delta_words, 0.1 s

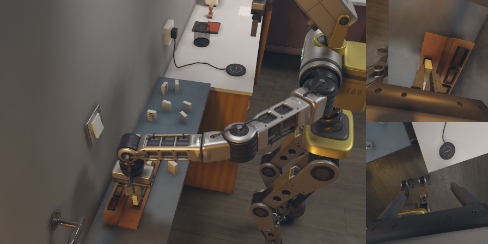R 295 701 1310, 0 100 0, 31 0 95, 110. L -138 916 657, 0 100 0, -98 0 21, 14. Camera 983, 0 68 73, 100 -1 0

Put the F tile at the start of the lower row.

R right 0 L down 3 near 1 close 6
